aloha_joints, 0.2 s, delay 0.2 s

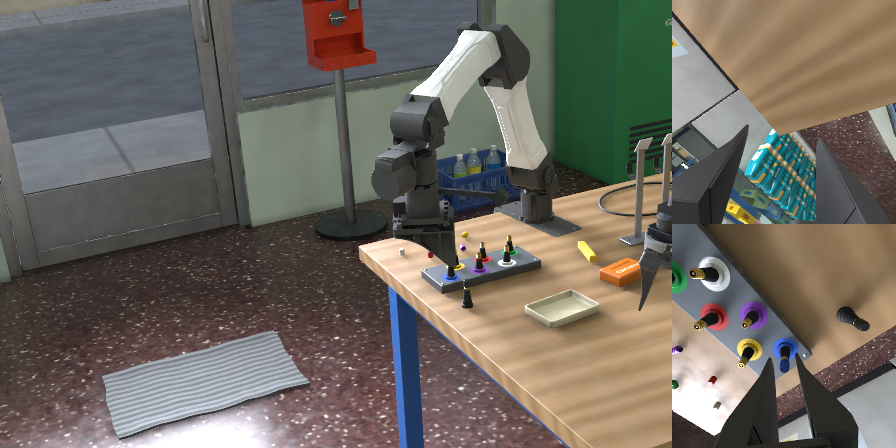R joints 20 24 91 67 90 55, 368 -150 56, -3 -1 -100, 57 82 -3, 25. L joints -12 -14 119 50 79 26, 338 306 124, 45 -10 -89, -49 80 -34, 75. Camera 1158 1034 700, -41 -84 -37, -88 47 -9
[-0.202, -0.248, 2.079, 0.866, 1.384, 0.453, 1.00, 0.351, 0.413, 1.588, 1.171, 1.576, 0.960, 0.33]

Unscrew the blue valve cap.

[-0.202, -0.248, 2.079, 0.866, 1.384, 0.453, 1.00, 0.335, 0.276, 1.758, 1.131, 1.578, 1.772, 0.33]
